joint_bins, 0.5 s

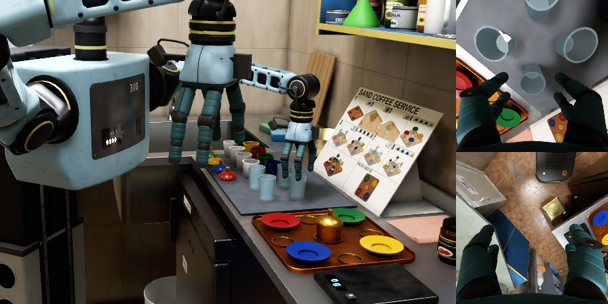R joints 149 52 -123 99 125 -102 -50, 423 -265 334, 0 0 -100, 0 100 0, 112, tips 19 -66 131, 19 66 131, -19 66 131, -19 -66 131. L joints 60 97 -65 111 -89 84 98, 371 462 88, 0 0 -100, 11 99 0, 70, tips 19 42 131, 19 -44 131, -19 -45 131, -19 46 131. Torso joints 735. Base. Camera 709 -939 526, -35 90 -27, 93 37 3

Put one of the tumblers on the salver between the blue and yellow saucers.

128 128 128 128 128 128 128 255 128 128 128 128 128 128 128 128 128 128 128 128 127 128 127 128 128 126 128 120 128 122 128 128 133 128 128 133 128 128 123 128 128 128 128 128
